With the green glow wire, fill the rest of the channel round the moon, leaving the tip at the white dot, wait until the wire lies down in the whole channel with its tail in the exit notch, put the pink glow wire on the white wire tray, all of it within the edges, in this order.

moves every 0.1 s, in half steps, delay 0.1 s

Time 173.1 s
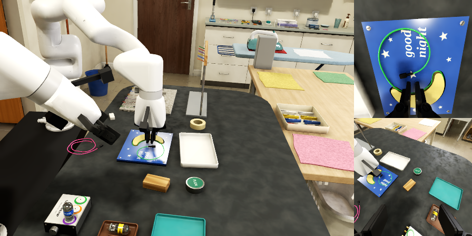C526 R466583400564570532545500411089e325557360 L484633474500600500402500521008e397535524

L505500497500536500500
L504500498500536500503
L504500498500536500503
L504500500500536500496
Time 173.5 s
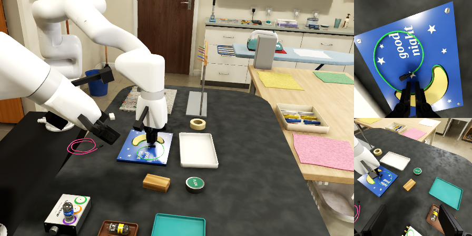C526 R466583400564570532545500411089e325557360 L485633474500600500411500545011e398536524

L506500499500536500500
L506500499500536500500
L505498497500536500500
L504500500500536500495e497504490
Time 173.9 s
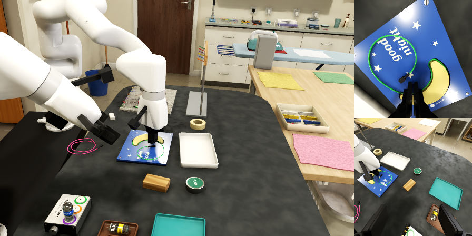C526 R466583400564570532545500411089e325557360 L486633474500600500424500566003e399536524

L504502498500536500500
L504500498500536500500
L506498499500536500500
L506500499500534500500
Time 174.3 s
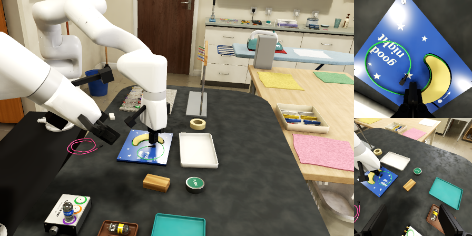C526 R466583400564570532545500411089e325557360 L487633473500600500440500580000e399537522

L504506498500522500500
L502508499
L501508502
L501506502
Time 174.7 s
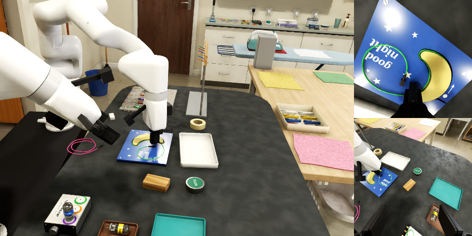C526 R466583400564570532545500411089e325557360 L488633473500600500454500589000e400537522

L501504502
hold
L500500500
L497494499500498500510
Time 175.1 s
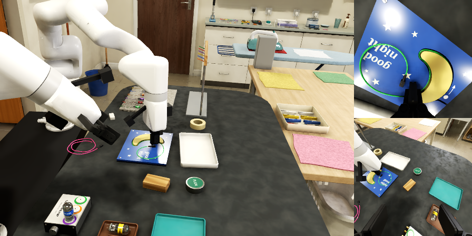C526 R466583400564570532545500411089e325557360 L488634473500600500454500589000e400537522

L497482495500486500508
L498472492500470500511
L502474490500462500500
L501486493500460500510
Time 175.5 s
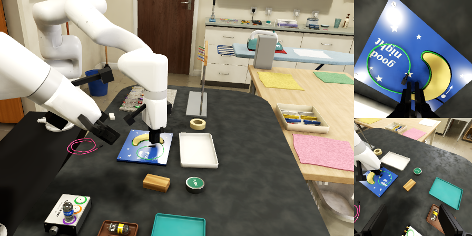C526 R466583400564570532545500411089e325557360 L488631473500600500446500584007e399537522

L500492491500460500500e501502497
L500494491500460500505
L501492493500460500500
L501494493500464500500
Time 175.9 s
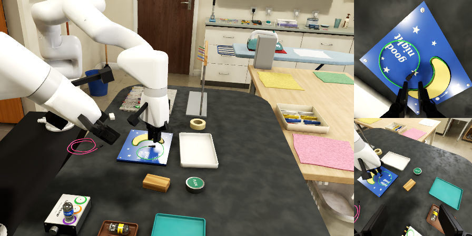C526 R466583400564570532545500411089e325557360 L488629471500600500425500566022e398537521

L502496495500476500500
L501498497
hold
hold
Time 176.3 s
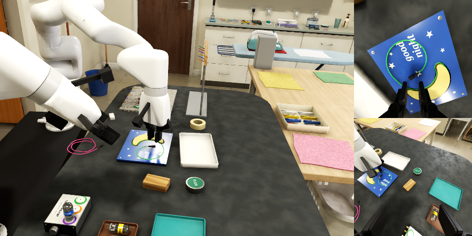C526 R466583400564570532545500411089e325557360 L488628470500600500415500552022e398538520

L500500500
L503502485502506499500
L510506459504514498500
L514510432507522496500
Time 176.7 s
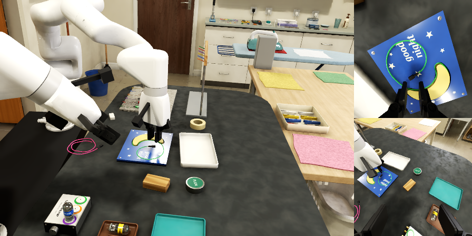C526 R466583400564570532545500411089e325557360 L488628470501600500415500553022e398538520

L517512424508524494500e523540454
L517512433508522494500e521536462
L513514451506516495500
L508518469503510496500
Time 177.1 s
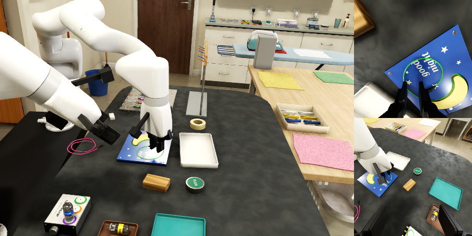C526 R466583400564570532545500411089e325557360 L491630456504600505424500565022e402545511

L503518485
L502516495500502500500
hold
hold
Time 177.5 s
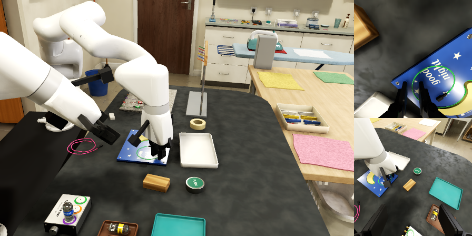C526 R466583400564570532545500411089e325557360 L492633452506600506427500569022e404548508

hold
L498502501500500500490
L498502501500500500490
L500502500500500500481
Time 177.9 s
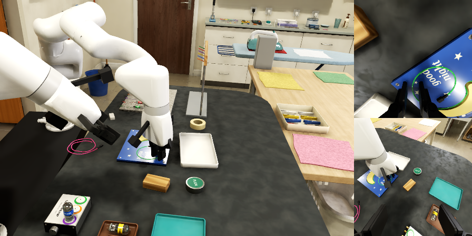C526 R466583400564570532545500411089e325557360 L492633452505600506427500569013e404548508

hold
hold
L500500500
hold
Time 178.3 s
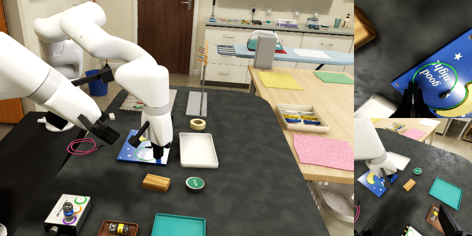C526 R466583400564570532545500411089e325557360 L492634452505600506427500569001e404548508

hold
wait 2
L512500501496486502500
L524500503492470506500
L533500507490462507500
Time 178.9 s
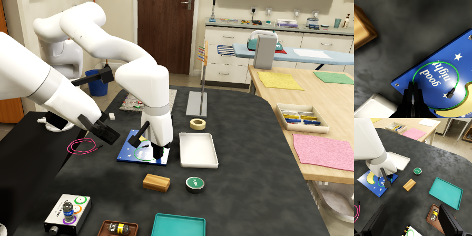C526 R466583400564570532545500411089e325557360 L493634452505600506426500567001e404549508

L532500510489460508500
L529500508488462506500
L530500514488460506500
L530496514487460505500
